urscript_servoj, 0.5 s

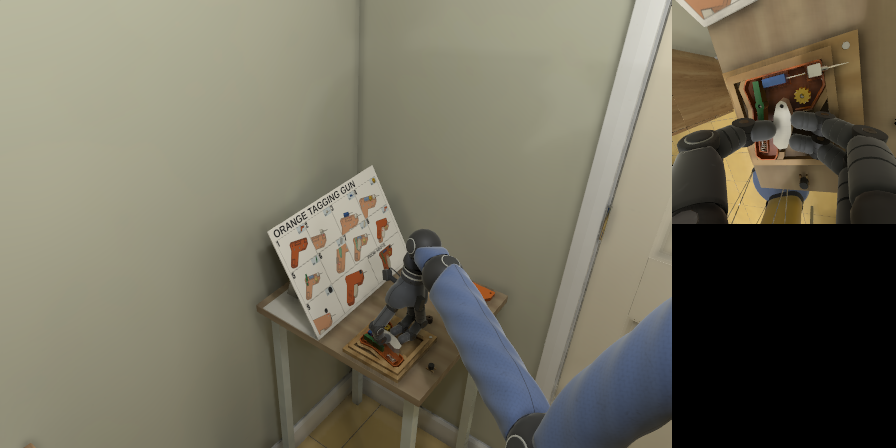R joints 19 -2 57 88 -8 -101 78, 614 -627 31, 18 20 -96, -56 -79 -26, 16, tips 0 -21 159, 15 17 160, -15 17 160. Torso joints 931. Base. Camera 372 378 1056, 30 -78 -56, -94 -35 -1
servoj([0.3242, -0.0272, 0.9994, 1.5380, -0.1325, -1.7568, 1.3553])
rq_move(229)
set_thumb([0.000, -0.021, 0.159])
set_index([0.015, 0.017, 0.160])
set_middle([-0.015, 0.017, 0.160])
set_torso([0.931])
set_base([0.000, 0.000, 0.0000])

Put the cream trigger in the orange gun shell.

servoj([0.3232, -0.0272, 0.9977, 1.5362, -0.1319, -1.7535, 1.3560])
rq_move(231)
set_thumb([0.000, -0.022, 0.159])
set_index([0.015, 0.016, 0.160])
set_middle([-0.015, 0.016, 0.160])
set_base([0.000, 0.000, 0.0002])
